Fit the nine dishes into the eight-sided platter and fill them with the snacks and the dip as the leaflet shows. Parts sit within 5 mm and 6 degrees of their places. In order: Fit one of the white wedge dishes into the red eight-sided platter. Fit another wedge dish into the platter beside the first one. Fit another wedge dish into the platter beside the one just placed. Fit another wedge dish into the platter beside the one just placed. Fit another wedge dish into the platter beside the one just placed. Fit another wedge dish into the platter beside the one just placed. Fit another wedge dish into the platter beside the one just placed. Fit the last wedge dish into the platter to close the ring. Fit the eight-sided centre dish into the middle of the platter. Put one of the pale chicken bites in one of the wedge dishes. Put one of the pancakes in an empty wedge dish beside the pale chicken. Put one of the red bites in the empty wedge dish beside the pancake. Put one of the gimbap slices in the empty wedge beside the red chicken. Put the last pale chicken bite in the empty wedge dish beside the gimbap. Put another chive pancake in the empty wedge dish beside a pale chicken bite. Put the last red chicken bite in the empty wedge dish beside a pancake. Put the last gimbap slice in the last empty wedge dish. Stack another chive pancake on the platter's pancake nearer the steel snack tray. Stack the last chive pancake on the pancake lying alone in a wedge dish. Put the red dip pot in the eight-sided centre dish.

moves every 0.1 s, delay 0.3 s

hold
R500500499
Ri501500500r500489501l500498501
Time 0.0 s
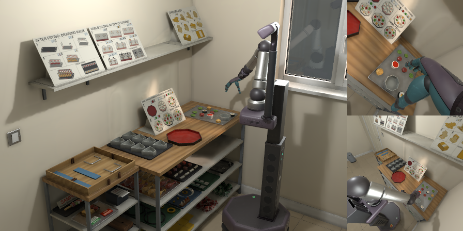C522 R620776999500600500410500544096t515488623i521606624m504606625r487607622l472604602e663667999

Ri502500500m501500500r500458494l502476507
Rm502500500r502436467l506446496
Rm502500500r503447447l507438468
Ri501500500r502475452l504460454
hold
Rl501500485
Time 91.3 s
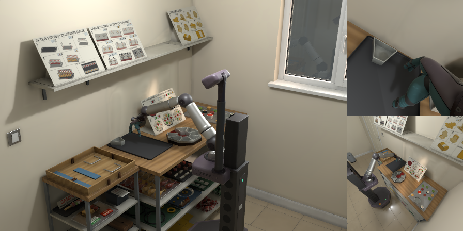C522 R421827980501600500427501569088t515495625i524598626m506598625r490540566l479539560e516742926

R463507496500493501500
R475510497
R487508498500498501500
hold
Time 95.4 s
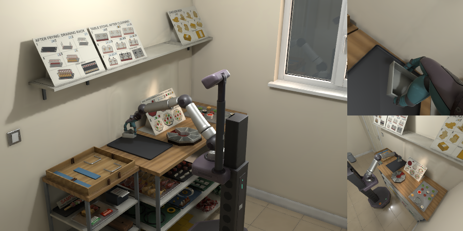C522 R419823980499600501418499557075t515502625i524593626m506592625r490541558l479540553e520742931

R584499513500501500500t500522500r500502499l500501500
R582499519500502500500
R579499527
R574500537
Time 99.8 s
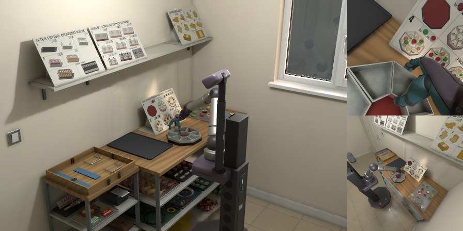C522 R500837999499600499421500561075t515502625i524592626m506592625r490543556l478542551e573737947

hold
hold
R501500499t500511501i500496501m500494500
Rt500501500i500500501m500499500
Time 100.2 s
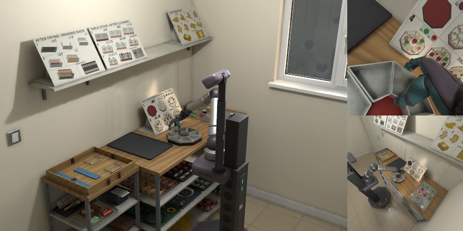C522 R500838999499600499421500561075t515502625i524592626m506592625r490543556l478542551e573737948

Rt500498500i500502500m500502500
R501497499t500496500i500504500m500504500
R501488499t500490499i500510499m500511500r500499502l500499501
R501477498500502500500t500488499i500511499m500512500r500497503l501498505
R504467494500509500500t500492499m500509500r500499505l500499503
R509462486500518499500m500503500r500499503l501499506
R519468471500526499500i499501500r500501505l501499504
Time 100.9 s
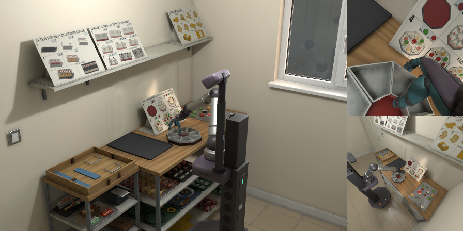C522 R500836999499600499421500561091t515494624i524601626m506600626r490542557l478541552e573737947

R527478459501531499500r500499505
R531488455501531499500r500499505l500499502
R530494457501528499500
R525497465500522500500l500500501
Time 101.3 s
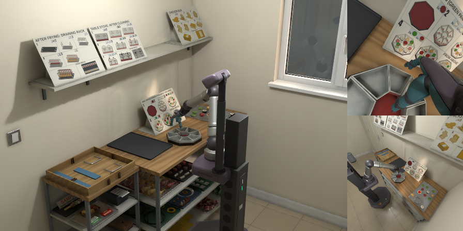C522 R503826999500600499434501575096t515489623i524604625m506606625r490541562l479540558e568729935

R520498473500515500500
R513499483500509500500
hold
hold
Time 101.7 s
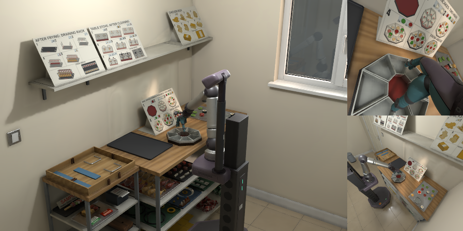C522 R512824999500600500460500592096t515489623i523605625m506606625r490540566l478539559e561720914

hold
hold
hold
hold
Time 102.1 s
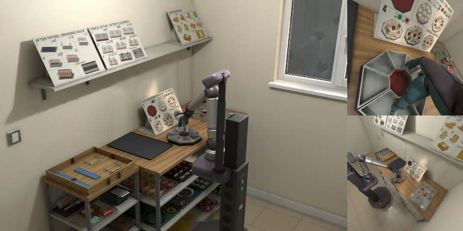C522 R515824996500600500465500594096t515489623i523605625m506606625r490540566l478539559e561719908

R501500500
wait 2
R501500500 B500498500
B499493500
B498485500
B497477500
B496469500
B495461500
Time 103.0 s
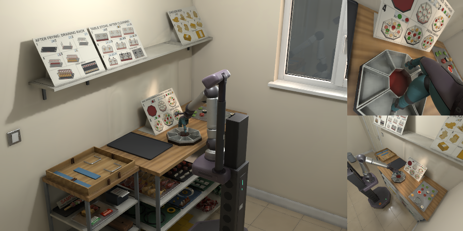C522 R515824996500600500465500594096t515489623i523605625m506606625r490540566l478539559e561719910

B494454500
B494449500
B493444500
B492438500
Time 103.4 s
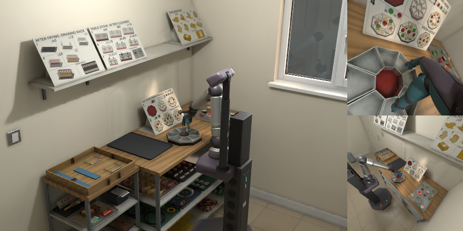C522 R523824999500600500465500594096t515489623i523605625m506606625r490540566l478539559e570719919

B491434500
B491431500
B491429501
B491427501
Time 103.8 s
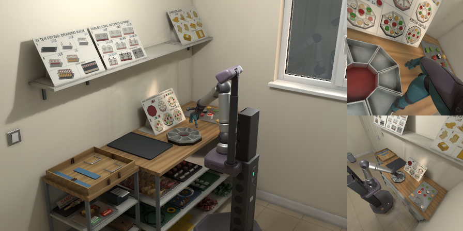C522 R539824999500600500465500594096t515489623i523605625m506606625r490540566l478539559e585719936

B491427500
B491427500
B491429500
B491431500
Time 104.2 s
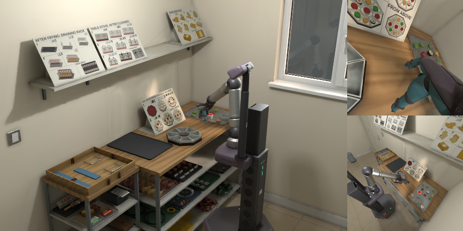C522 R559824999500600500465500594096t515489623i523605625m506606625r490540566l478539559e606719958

B492434500
B493438500
B493443500
B493448500
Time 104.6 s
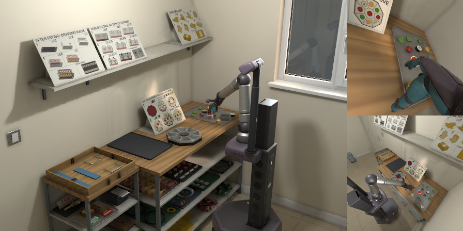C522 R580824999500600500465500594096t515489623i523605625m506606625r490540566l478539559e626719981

B494454500
B495461500
B496469500
B497477500
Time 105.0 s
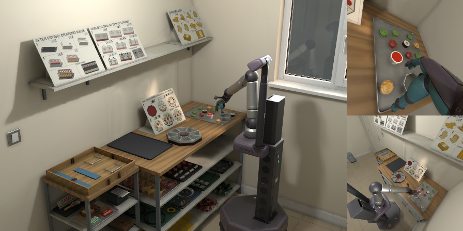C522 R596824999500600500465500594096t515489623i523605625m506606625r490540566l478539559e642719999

B498484500
B499492500
hold
hold
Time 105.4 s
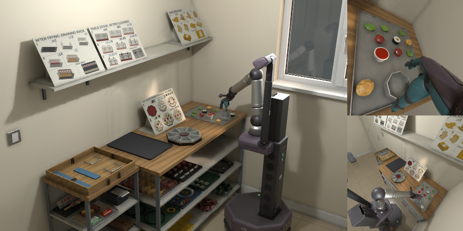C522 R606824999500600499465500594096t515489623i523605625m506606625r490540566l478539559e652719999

hold
hold
R503509503
R504519506500499500500
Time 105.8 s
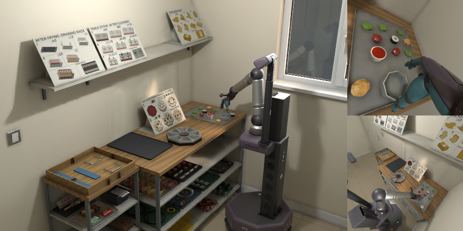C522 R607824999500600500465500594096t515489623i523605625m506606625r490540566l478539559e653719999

R505530508
R505533508
R504531505
R502524502
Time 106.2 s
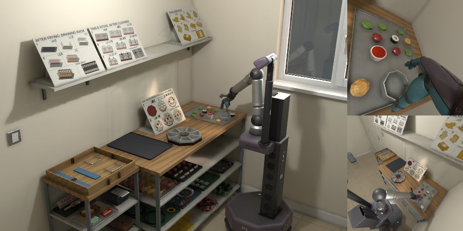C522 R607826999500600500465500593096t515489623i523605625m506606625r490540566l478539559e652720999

R501515500
hold
hold
hold
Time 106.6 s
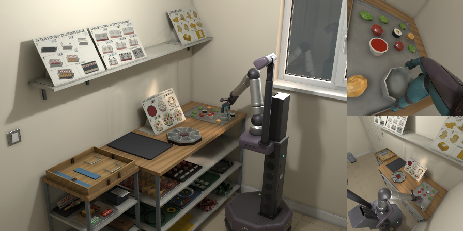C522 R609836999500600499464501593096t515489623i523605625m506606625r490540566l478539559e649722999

hold
Rt500511501i500486501m500489500
hold
Rt500514501i500488500m500489500
Rt500505501i500501500m500501500
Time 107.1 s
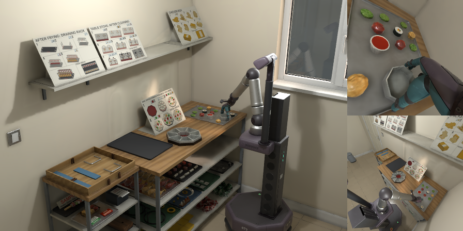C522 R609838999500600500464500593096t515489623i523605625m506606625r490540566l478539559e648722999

Rt500513502i500496501m500498500r500500498l500500498
Rt501522503i499491502m500492500r500500497l501500497
R501493500t501523502i499487502m500489500
R501484499t501523501i499485502m500487500r500500497l501501497
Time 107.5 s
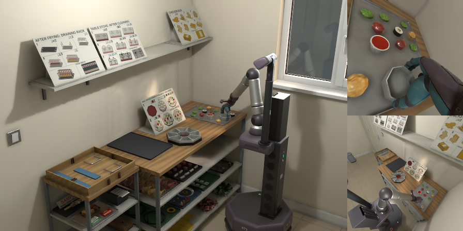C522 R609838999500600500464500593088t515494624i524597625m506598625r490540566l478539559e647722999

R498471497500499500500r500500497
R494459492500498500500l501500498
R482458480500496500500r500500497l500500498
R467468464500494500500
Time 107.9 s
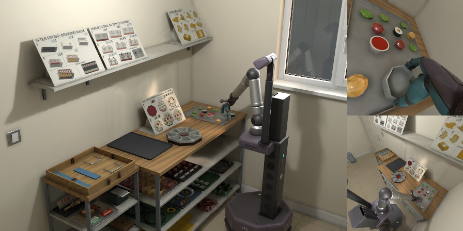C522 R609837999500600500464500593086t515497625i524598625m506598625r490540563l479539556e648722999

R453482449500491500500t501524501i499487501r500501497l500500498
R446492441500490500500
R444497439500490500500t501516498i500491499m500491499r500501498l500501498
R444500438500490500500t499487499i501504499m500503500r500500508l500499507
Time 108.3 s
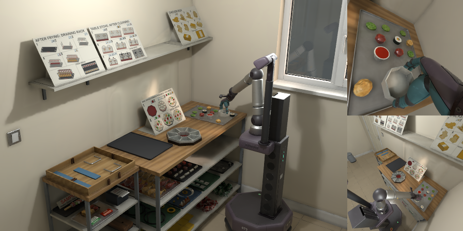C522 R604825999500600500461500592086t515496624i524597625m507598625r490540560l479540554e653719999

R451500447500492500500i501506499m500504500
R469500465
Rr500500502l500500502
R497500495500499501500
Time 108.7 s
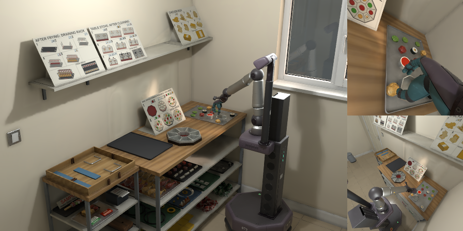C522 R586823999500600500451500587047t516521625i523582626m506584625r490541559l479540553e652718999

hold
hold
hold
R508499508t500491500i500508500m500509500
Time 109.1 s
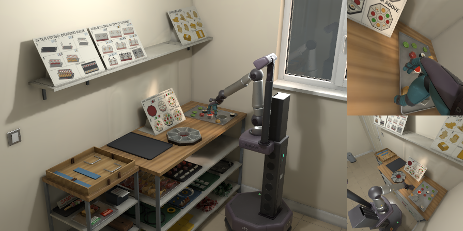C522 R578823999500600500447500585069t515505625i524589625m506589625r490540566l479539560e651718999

R516499517t500484499i500516499m500516500
R527500530
R535500539500499500500
R541500546
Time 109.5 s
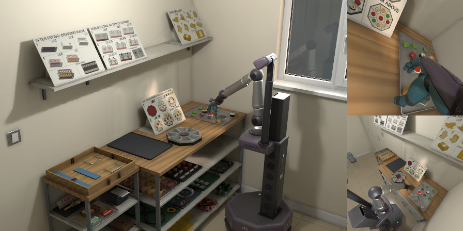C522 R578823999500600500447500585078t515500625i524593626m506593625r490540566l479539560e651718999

R544501549500499500500
R541506545500499500500
R534511538
R524518526500499500500
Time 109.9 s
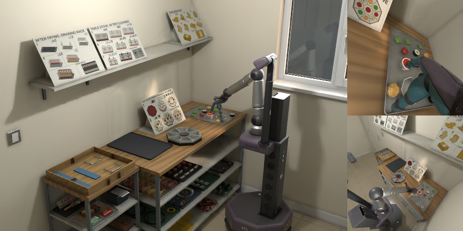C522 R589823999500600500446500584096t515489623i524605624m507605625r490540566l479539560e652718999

R514520515
R507515506
hold
hold
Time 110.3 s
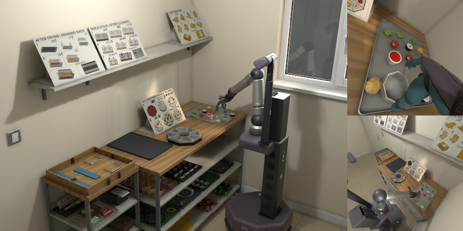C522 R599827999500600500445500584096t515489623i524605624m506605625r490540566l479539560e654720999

hold
R501500500
hold
hold
hold
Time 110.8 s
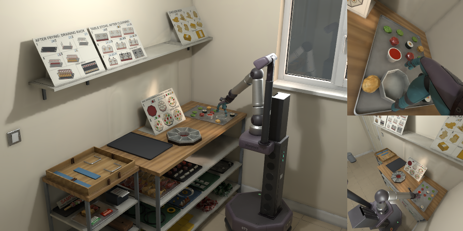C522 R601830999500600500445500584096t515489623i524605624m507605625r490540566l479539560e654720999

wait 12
R500509499500499500500
R500518498
R500523498
R501521498
R501514499
hold
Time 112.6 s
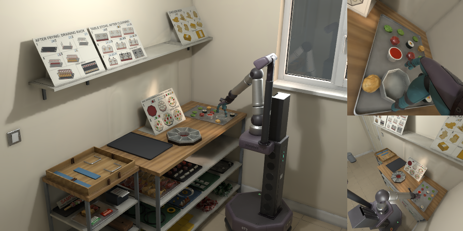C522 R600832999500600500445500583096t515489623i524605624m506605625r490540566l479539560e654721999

hold
hold
hold
hold
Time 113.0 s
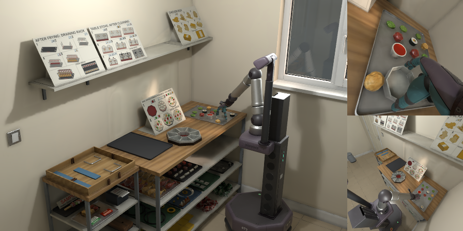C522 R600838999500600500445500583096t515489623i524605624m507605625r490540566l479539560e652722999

Rt500512501i500488501m500491500
Rt500515501i500485501m500488500
Ri500487500m500488500
Rt500503501i500500501m500501500
Rt501511502i499495502m500497500r500500499l500501499
Rt501520502i499490502m500492500r500500497l501500497
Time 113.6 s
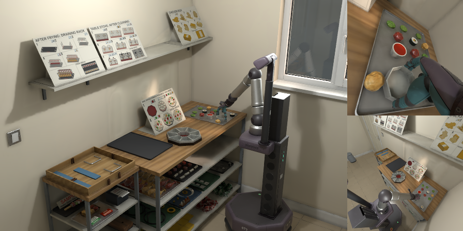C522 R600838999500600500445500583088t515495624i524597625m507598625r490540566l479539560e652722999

R501496500t501525502i499487502m500489501l501501497
R501487500i499487501m500488500r500500497
R499475498t501524501r500500497l501501497
R495461493500499500500
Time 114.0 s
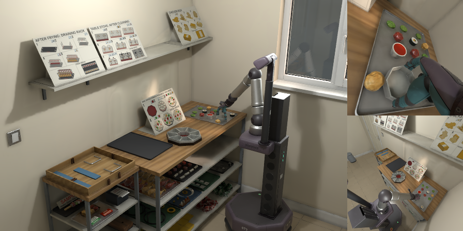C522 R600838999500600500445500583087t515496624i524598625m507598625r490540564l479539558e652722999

R486456483500497500500r500500497l500500498
R471465467500496500500r499500497l500500498
R456478451500494500500
R447490441500494500500t500524501r500501498l500501498
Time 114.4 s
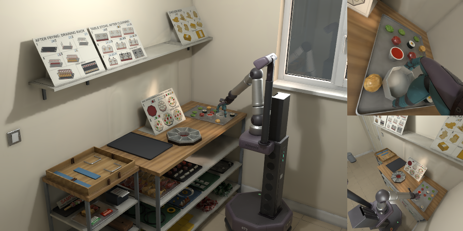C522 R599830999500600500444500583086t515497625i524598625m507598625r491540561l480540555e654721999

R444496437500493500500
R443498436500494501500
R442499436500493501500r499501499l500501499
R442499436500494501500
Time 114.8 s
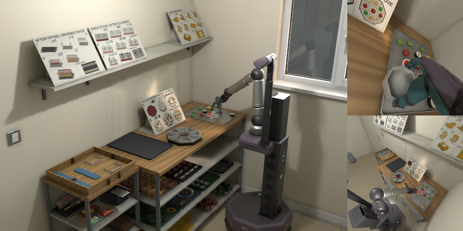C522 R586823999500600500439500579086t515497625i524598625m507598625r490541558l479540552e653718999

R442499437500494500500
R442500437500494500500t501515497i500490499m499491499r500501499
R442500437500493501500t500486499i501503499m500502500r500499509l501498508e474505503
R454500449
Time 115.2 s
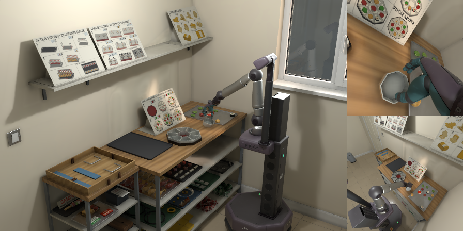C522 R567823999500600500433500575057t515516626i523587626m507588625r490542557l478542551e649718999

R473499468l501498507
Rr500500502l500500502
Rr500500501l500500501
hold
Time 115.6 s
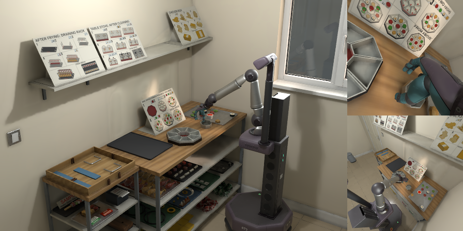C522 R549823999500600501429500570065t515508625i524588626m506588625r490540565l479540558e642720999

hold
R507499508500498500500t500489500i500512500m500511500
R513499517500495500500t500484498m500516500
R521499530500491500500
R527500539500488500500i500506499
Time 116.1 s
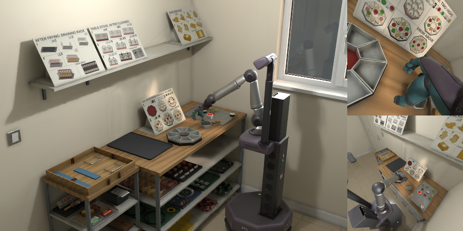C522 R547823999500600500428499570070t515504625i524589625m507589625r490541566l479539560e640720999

R530500545500487500500t500498500
R531502546500486500500
R528507542500487500500
R524514535500487500500
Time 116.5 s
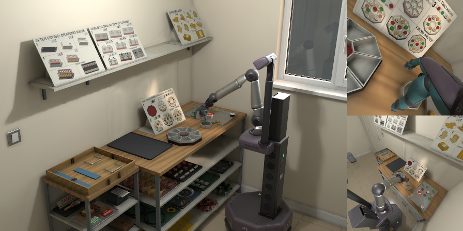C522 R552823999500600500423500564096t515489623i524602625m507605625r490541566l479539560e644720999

R517519524500490501500
R510521514500492501500
R505516505
R502510501
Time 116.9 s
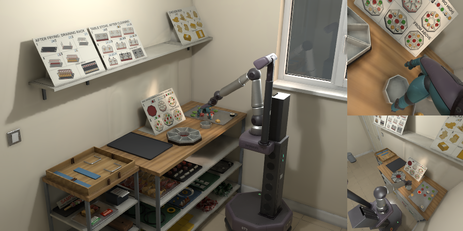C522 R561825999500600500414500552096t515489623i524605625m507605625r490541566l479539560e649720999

hold
hold
hold
R502505499500499499500
